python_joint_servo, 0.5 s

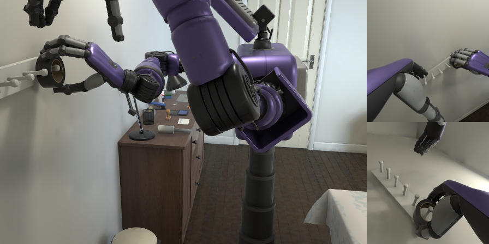R joints 95 -7 -92 95 -24 -79 78, 768 346 595, 96 23 -17, 8 34 94, 106, tips 27 15 218, 37 146 219, 7 149 220, -22 141 213, -48 144 191. L joints 141 74 -75 100 -83 104 -151, 540 604 773, 17 -7 -98, -98 4 -17, 168, tips 26 19 216, 37 -182 218, 7 -183 219, -22 -184 213, -49 -181 180. Torso joints 478. Camera 130 1539 841, 14 -94 -32, -99 -15 1
right.servo_j([1.659, -0.124, -1.603, 1.664, -0.427, -1.381, 1.357])
right.gripper.move(0.106)
right.move_thumb(0.027, 0.015, 0.218)
right.move_index(0.037, 0.146, 0.219)
right.move_middle(0.007, 0.149, 0.220)
right.move_ring(-0.022, 0.141, 0.213)
right.move_little(-0.048, 0.144, 0.191)
left.servo_j([2.464, 1.287, -1.303, 1.748, -1.440, 1.818, -2.642])
left.gripper.move(0.168)
left.move_thumb(0.026, 0.019, 0.216)
left.move_index(0.037, -0.182, 0.218)
left.move_middle(0.007, -0.183, 0.219)
left.move_ring(-0.022, -0.184, 0.213)
left.move_little(-0.049, -0.181, 0.180)
torso.move(0.478)

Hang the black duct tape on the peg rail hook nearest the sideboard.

right.servo_j([1.612, -0.117, -1.607, 1.637, -0.481, -1.346, 1.372])
right.gripper.move(0.091)
right.move_thumb(0.026, 0.043, 0.216)
right.move_index(0.036, 0.131, 0.218)
right.move_middle(0.008, 0.138, 0.218)
left.servo_j([2.464, 1.287, -1.303, 1.747, -1.439, 1.819, -2.643])
